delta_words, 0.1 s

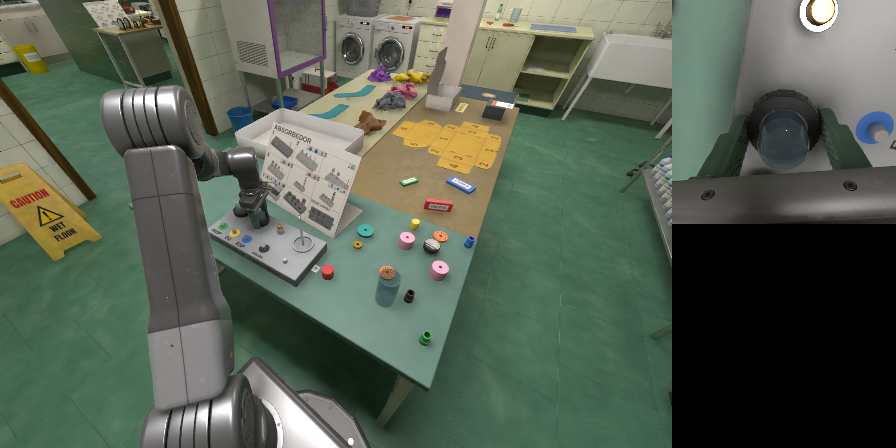R -256 636 656, 0 100 0, -21 0 -98, 58. Base. Head -52 45. Camera 696, 0 71 70, 100 0 0

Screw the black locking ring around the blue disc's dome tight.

R near 1 cw 28 close 11 B500500500
